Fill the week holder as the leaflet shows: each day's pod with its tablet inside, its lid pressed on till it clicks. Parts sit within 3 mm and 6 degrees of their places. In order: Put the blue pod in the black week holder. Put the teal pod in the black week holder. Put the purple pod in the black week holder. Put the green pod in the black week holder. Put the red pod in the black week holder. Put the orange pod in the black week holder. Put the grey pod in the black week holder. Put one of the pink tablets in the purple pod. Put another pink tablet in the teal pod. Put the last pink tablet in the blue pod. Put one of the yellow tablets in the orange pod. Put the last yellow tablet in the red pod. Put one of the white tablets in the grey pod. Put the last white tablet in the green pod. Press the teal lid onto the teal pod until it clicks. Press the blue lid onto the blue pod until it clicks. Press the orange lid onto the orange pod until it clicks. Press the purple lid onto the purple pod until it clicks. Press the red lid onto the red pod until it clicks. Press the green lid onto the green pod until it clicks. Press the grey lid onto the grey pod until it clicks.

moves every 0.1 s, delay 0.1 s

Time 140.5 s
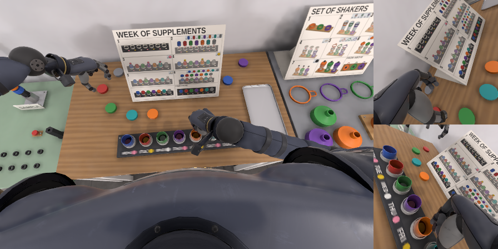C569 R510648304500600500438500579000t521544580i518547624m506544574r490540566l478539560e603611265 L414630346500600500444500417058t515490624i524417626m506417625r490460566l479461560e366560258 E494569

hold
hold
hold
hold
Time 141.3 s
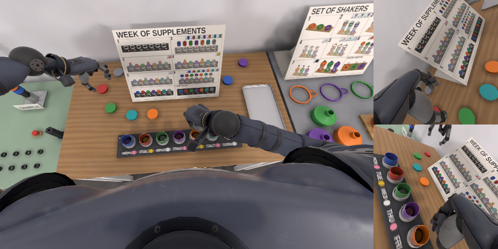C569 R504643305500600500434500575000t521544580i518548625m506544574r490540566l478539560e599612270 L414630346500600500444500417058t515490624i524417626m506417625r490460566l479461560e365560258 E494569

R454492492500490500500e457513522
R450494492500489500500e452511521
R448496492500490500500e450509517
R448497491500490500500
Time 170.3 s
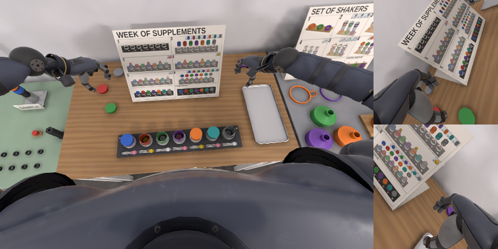C569 R564643365500600500462500593064t515507624i523586626m506586625r490540566l479539559e624571285 L414630346500600500444500417058t515490624i524417626m506417625r490460566l479461560e365560258 E494569

R518507550500512499500
R516510550501512500500e475509528
R514512549501511500500
R511514544501511499500
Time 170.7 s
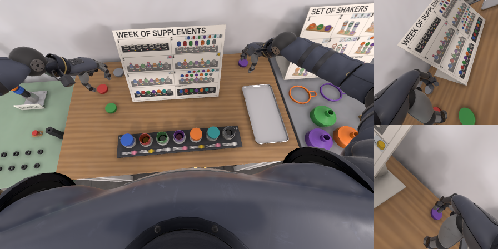C569 R572647387499600499479501598064t515507624i523586626m506586625r490540566l479539559e615575296 L414630346500600500444500417058t515490624i524417626m506417625r490460566l479461560e366560258 E494569

R508516537501512499500
R505518524501510499500
R502517512501507499500
R501511504501504499500
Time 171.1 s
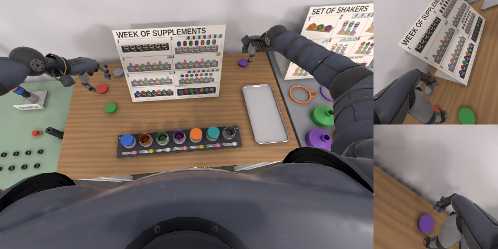C569 R576653403499600499495501600064t515507624i523586626m506586625r490540566l479539559e602580306 L414630346500600500444500417058t515490624i524417626m506417625r490460566l479461560e366560258 E494569

hold
hold
hold
R499510500t500505500i500497500m500496500
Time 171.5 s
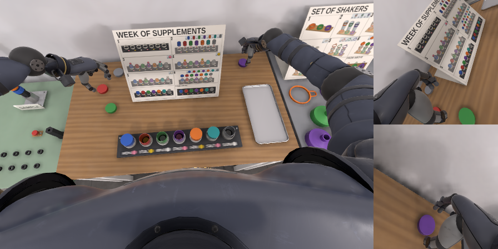C569 R576656404500600500499500600064t515507624i523586626m506586625r490540566l479539559e599582307 L414630346500600500444500417058t515490624i524417626m506417625r490460566l479461560e365560258 E494569

R499519500m500495500
R499519500t500505500i500497500m500495500
R500514500t500504500i500496500m500495500
R500508499t500504500i500496500m500495500
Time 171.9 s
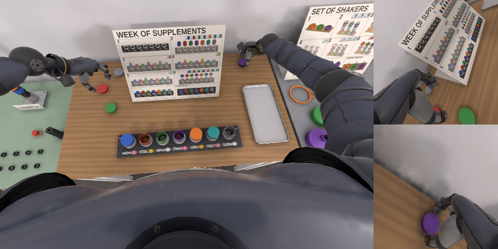C569 R576662404500600500499500600056t515512624i523583626m506581625r490540566l479539559e596584308 L414630346500600500444500417058t515490624i524417626m506417625r490460566l479461560e366560258 E494569

Rt500504500i500496500m500495500
Rt500504500i500495500m500495500
Rt499499500i500495500m500500499
Ri500494500m500501500
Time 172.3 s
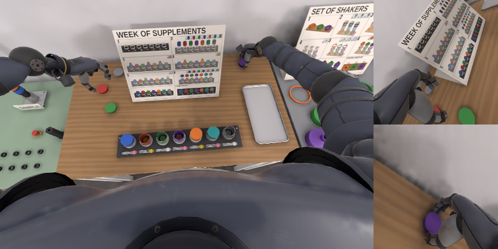C569 R576664404500600500499500600048t516515624i523578626m506577626r490540566l479539559e595585308 L414630346500600500444500417058t515490624i524417626m506417625r490460566l479461560e366560258 E494569

Rt500501500i500499500m500499500
Rt501516498i500494499m500492499r500500499l500500499
Rt503530494i499488497m499486496r500500497l500500497
Rt503537489i498482495m499483494l501500497
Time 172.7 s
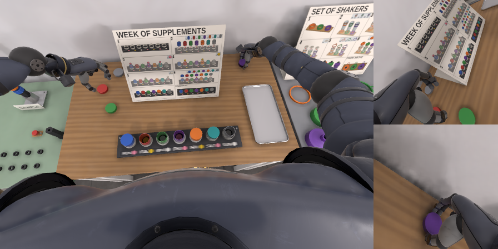C569 R576664404500600500499500600046t515515624i524575626m506576625r490540566l479539559e595585308 L414630346500600500444500417058t515490624i524417626m506417625r490460566l479461560e366560258 E494569

Rr500500497
Rt503536489i498481495m500481494r500500497l501501498
R500499500r500500497l501501498
R499490499r500500497l500500498
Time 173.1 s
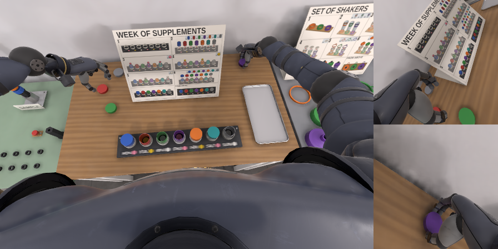C569 R576664404500600500499500600043t515517624i524574625m505575625r490540562l479540556e595585308 L414630346500600500444500417058t515490624i524417626m506417625r490460566l479461560e366560258 E494569

R498479496500499500500r500500497l500500498
R496474485
R491474472500498500500r500501498l500501498
R486478461e533487479
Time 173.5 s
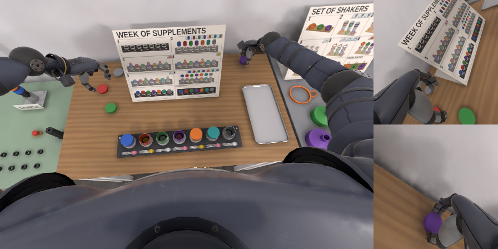C569 R575657401500600500498500600043t515517624i524574625m506575625r490540558l479540553e602582305 L414630346500600500444500417058t515490624i524417626m506417625r490460566l479461560e366560258 E494569

R482481455499498501500e530488477
R480484453r499501499l500501499e525492477
R478487452499498500500e520494480
R476489453
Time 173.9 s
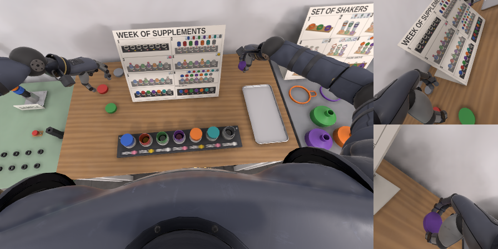C569 R567648383500600501495499600043t515517624i524574625m506575625r490541557l478541551e615578295 L414630346500600500444500417058t515490624i524417626m506417625r490460566l479461560e366560258 E494569

R474491453499498500500r500502499
R473493454499498500500
R472494454499498500500
R470494455499498500500
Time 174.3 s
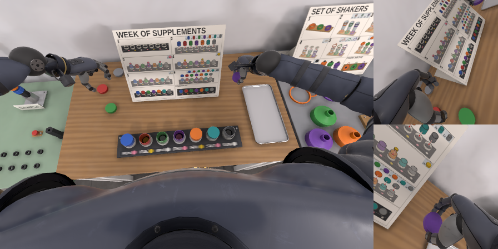C569 R556643362500600501493499600043t515517624i524574625m506575625r490543556l478542551e620577288 L414630346500600500444500417058t515490624i524417626m506417625r490460566l479461560e366560258 E494569

R468495457499498500500
R467497458499498500500
R466497459499498500500e490514504
R464498460500498500500e485517507
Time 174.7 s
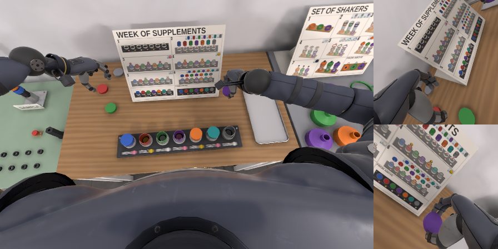C569 R543641343500600500490500599043t515517624i524574625m506575625r490543556l478542551e619581286 L414630346500600500444500417058t515490624i524417626m506417625r490460566l479461560e366560258 E494569

R463499461500498500500e479523508
R462500462499498500500e474527509
R461500464499498500500e468529510
R459501465e463530509
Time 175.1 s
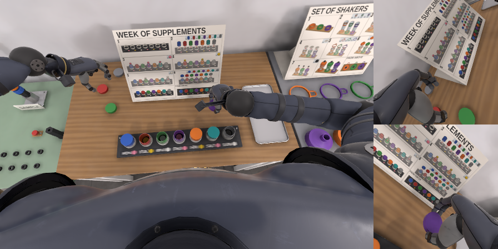C569 R526640325500600500487500599043t515517624i524574625m506575625r490543556l478542551e610591289 L414630346500600500444500417058t515490624i524417626m506417625r490460566l479461560e366560258 E494569

R458503466500498500500e458531507
R458505467500498500500e455530504
R458506469500498500500e453528501
R461508473500498500500e456523499
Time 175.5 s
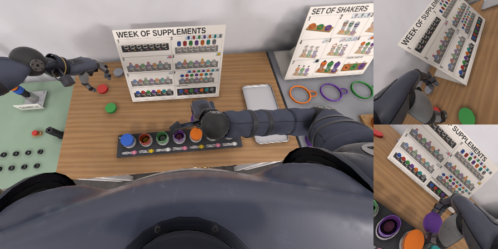C569 R508641310500600500485500599043t515517624i524574625m506575625r490543556l478542551e592604292 L414630346500600500444500417058t515490624i524417626m506417625r490460566l479461560e366560258 E494569

R466512477499498500500e463518496
R477515485e477511495
R488516492500499500500
R496511497
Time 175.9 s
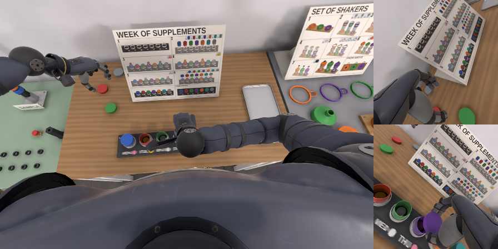C569 R494646300500600500482500598043t515517624i524574625m506575625r490543556l478542551e577613291 L414630346500600500444500417058t515490624i524417626m506417625r490460566l479461560e366560258 E494569

hold
hold
R500500500
hold
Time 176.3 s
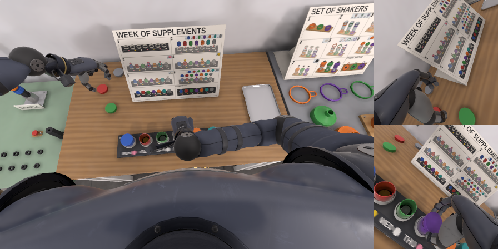C569 R492649299500600500482500598043t515517624i524574625m506575625r490543556l478542551e576613290 L414630346500600500444500417058t515490624i524417626m506417625r490460566l479461560e366560258 E494569

R500503500
R500507500
R500509500
R500509500
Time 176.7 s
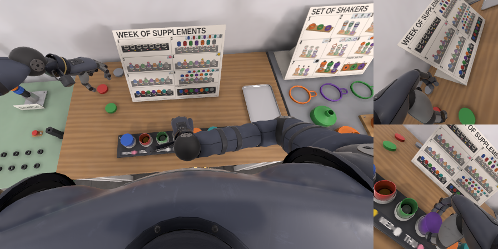C569 R492651299500600500482500598043t515517624i524574625m506575625r490543556l478542551e576614290 L414630346500600500444500417058t515490624i524417626m506417625r490460566l479461560e366560258 E494569

R500509500
R500509500
R500507500
R500508500m501482495
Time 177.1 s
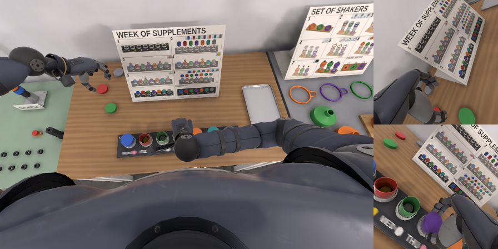C569 R492654299500600500481500598042t515517624i524574625m506575625r490543556l478542551e576614289 L414630346500600500444500417058t515490624i524417626m506417625r490460566l479461560e366560258 E494569

R501509500
hold
hold
R500506499t502530492i498486497m499486496 L495509505500497500500t500503500i500497500m500497500
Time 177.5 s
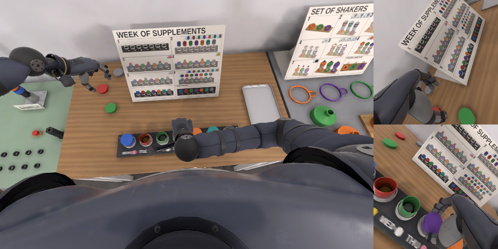C569 R492655300499600501482499598043t515517624i524573625m507575625r490543556l478542551e576614289 L414630346500600500444500417058t515490624i524417626m506417625r490460566l479461560e365560259 E494569

R500504499t501512498i499495499m500494499 L490517510500494500500
R500503500t500499500i500501500m500501500 L483520516500492500500
R501501500t500498500i500502500m501502500 L476521522500490500500
R501500500t500497500i500503500m500503500 L471523525500489500500
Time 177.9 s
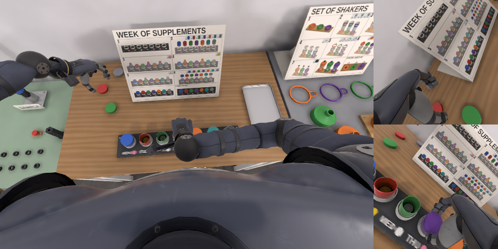C569 R492655299500600500482500598046t515514624i524575625m506576625r490543556l478542551e576614288 L408637351500600500452500412063t515492624i524414626m506414625r490460566l479461560e367562260 E494569

R500497500t500497500i500504500m500503500 L470525526500489500500
R500487500t500491500i500510500m500510500r500500503l500499501e498497506 L475528522501489501500e510511517
R502477501t500493500m500508500r500499504l501498505e498495509 L482530516501490501500
R507470507t500496500r500498507l500499504e502492511 L490526509501491500500
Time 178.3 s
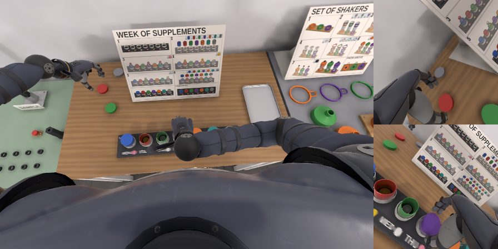C569 R492651299500600500482500598061t515508624i524583625m507584625r490543558l478541552e576614289 L396649361500600500467500406064t515493624i524414626m506414625r490460566l479461560e371567267 E494569

R514466514t501500500r500499504l500499503e509488513 L496521503500493500500
R522467522i499500500r500500503l501498503 L499511501500496501500
R528471529t500501500r500500502
R532476533l501499502
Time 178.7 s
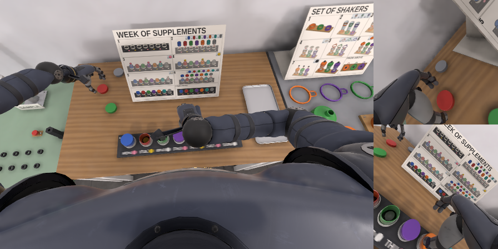C569 R500637307500600500482500598065t515507624i524586625m507586625r490542563l479539557e581609294 L395656363500600500476500403064t515493624i524414626m506414625r490460566l479461560e374571271 E494569

R534480535r500500502
R535484536r500499501l500501501e541470502
R536488537r500499501e540469498
R537491537r500499501l500501501e538471493
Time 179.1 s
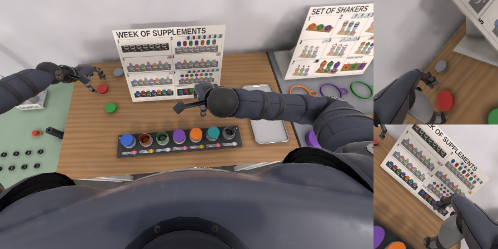C569 R515628323500600500481500598064t515507624i523586625m507586625r490541565l479539558e597597297 L395656363500600500476500403064t515493624i524414626m506414625r490460566l479461560e373571271 E494569

R536494537e533473491
R533498534
R529502529
R521507521
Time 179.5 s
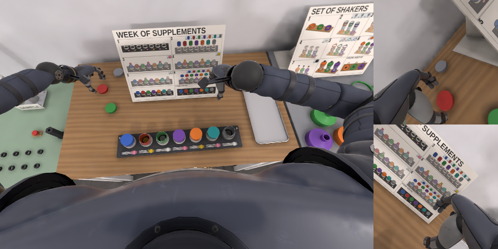C569 R530627338500600500481500598064t515507624i523586625m507586625r490540566l479539559e612585293 L394656363500600500475500403064t515493624i524414626m506414625r490460566l479461560e373571271 E494569

R513510514
R507508506
hold
hold
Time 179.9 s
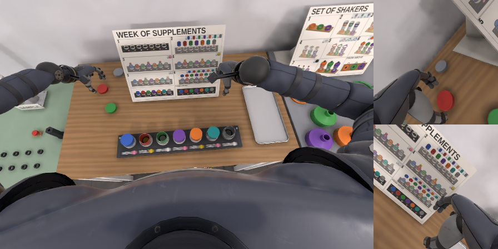C569 R535630344500600500481500598064t515507624i523586625m507586625r490540566l479539559e616583290 L395656363500600500475500403064t515493624i524414626m506414625r490460566l479461560e373571271 E494569

hold
R499500500
L500502500t500496500i500504500m500504500
L500510500t500495500m500505500
L501518499t500495500i500505500m500505500
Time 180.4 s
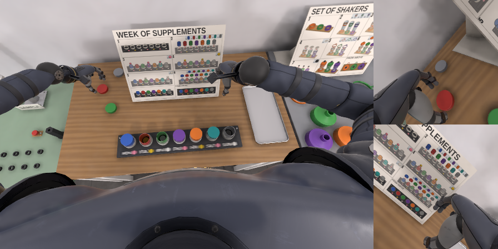C569 R535630344500600500481500598064t515507624i523586625m507586625r490540566l479539559e616583290 L394657363500600500475500403060t515491625i524416626m506416625r490460566l479461560e374571271 E494569

L501519499t500496500i500505500m500505500
L500514500t500496500i500505500m500505500
L500507500t500496500i500505500m500505500
Lt500496500i500505500m500505500
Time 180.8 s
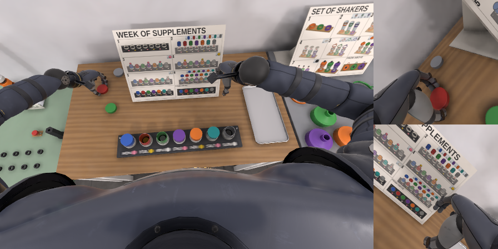C569 R535630344500600500482500598064t515507624i523586625m507586625r490540566l479539559e616583290 L395664363500600500475500403048t515486625i524422626m506423625r490460566l479461560e376575272 E494569

Lt500501500i500506500m501500500
L500501500t501487498i499506499m500505498r500500499l500500499
Lt502473494i499511497m500512496r500500497l500500497
Lt503462489i498516496m499516495l501500497
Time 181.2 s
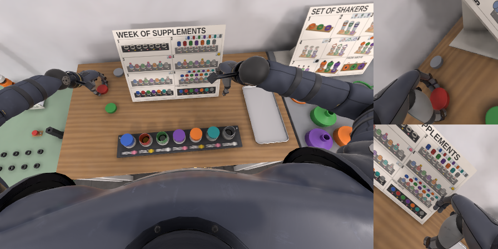C569 R535630344500600500482500598064t515507624i523586625m507586625r490540566l479539559e616583290 L395664363500600500475500403045t515485624i524425626m506425625r490460565l478461559e376576272 E494569

L500498500t503464490r500500497
L501489499500503500500t503464490i498518496m499518495r500500497l501499498
L504478496500505500500l501500498
L511473488500507500500r500500497l500500498
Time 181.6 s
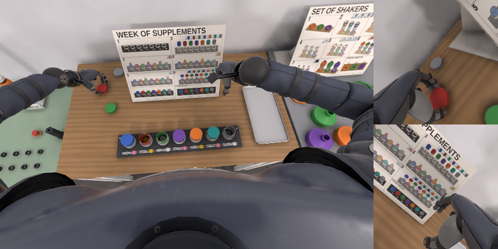C569 R535630344500600500482500598064t515507624i523586625m507586625r490540566l479539559e616583290 L395661362500600500473500404043t515483624i524425625m505425625r490460561l479460556e375575272 E494569

L520473478500509500500
L528476469500510500500t503464489r500499497l500500498
L533479464500510499500
L535484461500510499500r500499498l500499498
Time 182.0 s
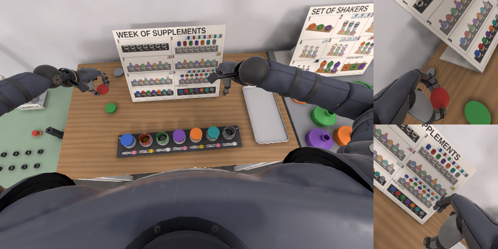C569 R535630344500600500481500598064t515507624i523586625m507586625r490540566l479539559e616583290 L405650352499600500460500408043t515483624i524426625m505425625r490459558l479460553e370568264 E494569

L536487461499510500500
L536490461499510500500e494491486
L537492460499510499500m501518494r500499499l500499499e495492488
L537494460499510499500
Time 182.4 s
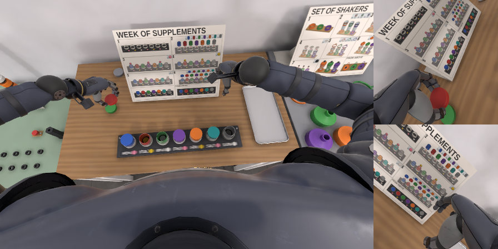C569 R535630344500600500481500598064t515507624i523586625m507586625r490540566l479539559e616583290 L421644334499600500446500416043t515483624i524426625m505425625r490459557l478459552e366564256 E494569

L537496460500510500500
L537497460500510500500r499499499
L537498460499510500500
L537501460499510499500
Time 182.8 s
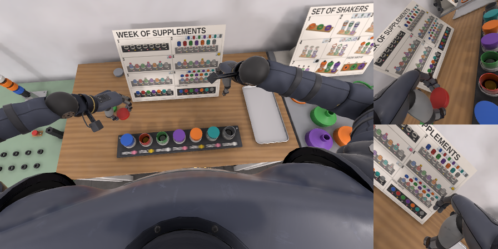C569 R535630344500600500482500598064t515507624i523586625m507586625r490540566l479539559e616583290 L437642316499600501434500425043t515484624i524426625m507425625r490458556l478458551e365563251 E494569

L536503461500510499500
L533506464500510500500
L528510469499509500500
L518514480499508500500
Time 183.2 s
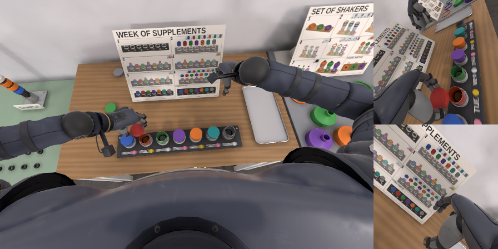C569 R535630344500600500482500598064t515507624i523586625m507586625r490540566l479539559e616583290 L452644300500600500423500436043t515484624i524426625m507425625r489458556l478458551e366568251 E494569

L509515490500507500500
L504510496
hold
hold
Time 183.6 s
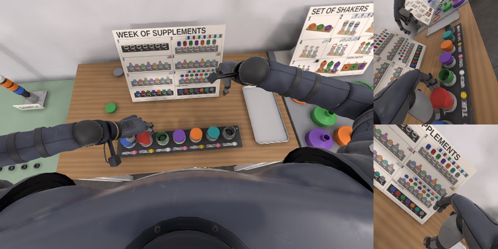C569 R535630344500600500482500598064t515507624i523586625m507586625r490540566l479539559e616583290 L457649295500600500419500442043t515484624i524426625m507425625r489458556l478458551e368573252 E494569

hold
L500504500t504464489r500499500
L500508501
L500509500
L500509500
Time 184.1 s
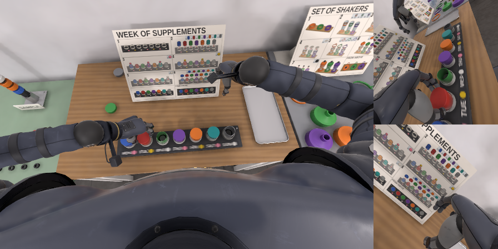C569 R535630344500600500482500598064t515507624i523586625m507586625r490540566l479539559e616583290 L456651296500600500419500442043t515484624i524426625m507425625r490457556l478458551e368574252 E494569

L500509500
L500508500
L500508500
L500510500
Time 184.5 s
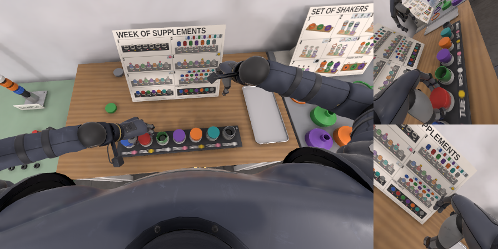C569 R535630344500600500482500598064t515507624i523586625m507586625r490540566l479539559e616583290 L457654296500600500419500442043t515484624i524426625m507425625r490457556l478458551e369575253 E494569

hold
hold
R500500501 L498506499t502471493i498513497m499513496
L498504499t501490499i499504499m500504499
L499503500t500501500i500499500m500499500
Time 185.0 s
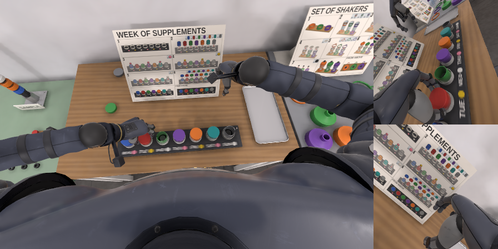C569 R535630344500600500482500598064t515507624i523586625m507586625r490540566l479539559e616583291 L457654296500600501419500442043t515485624i524427625m506426624r490457556l478458551e369576253 E494569

L499502500t500502500i500498500m500498500
L498501499t500503500i500497500m500497500e499497501
L499497500t500504500i500496500m500497500e499495503
L499488501500498500500t500508500i500490501m500489501r500502504l501502502
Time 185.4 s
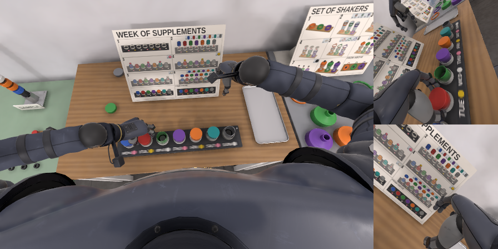C569 R535630344500600500481500598064t515507624i523586625m507586625r490540566l479539559e616583290 L457655295500600500419500442049t515487624i524424625m506423624r490457556l478458551e369575253 E494569

L497481502500496500500t500505500m500491501r500501503l500501503
L487480511500495500500i500495500m500495500r500502506l501502506
L476484521500494500500r500500504
L468490528500493500500t500499500r500500504l500500502
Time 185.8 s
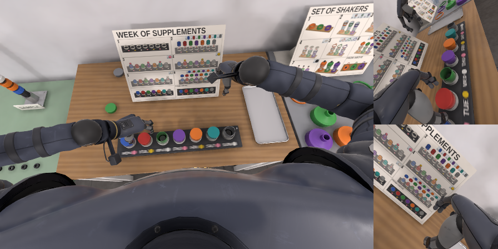C569 R535630344500600500482500598064t515507624i523586625m507586625r490540566l479539559e616583290 L454648298500600500422500438065t515494624i524414626m506414625r490459560l478460555e367571252 E494569

L464495531500493500500r500500502l500500502
L463498532500493500500r500500502
L463500532500493500500
L463502532500493500500r500500501l501500501
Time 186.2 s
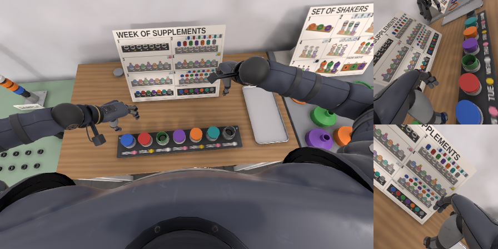C569 R535630344500600500482500598064t515507624i523586625m507586625r490540566l479539559e616583290 L439645311500600500429500430064t515493624i524414625m506414625r490459564l478461558e364563249 E494569

L463504532500493500500r500501501
L463507532500493500500
L464510531501493500500r500501501
L468513528501492500500
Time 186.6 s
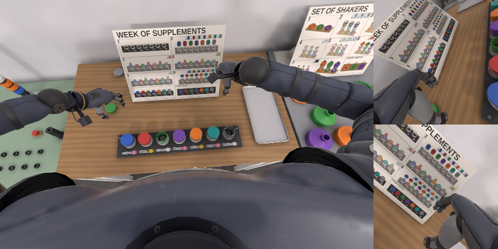C569 R535630344500600500482500598064t515507624i523586625m507586625r490540566l479539559e616583290 L422647325500600499437500422064t515493624i524414625m506414625r490459566l479461559e364562251 E494569

L473515523500493500500
L483517514500494500500
L492517507500495501500
L497510502
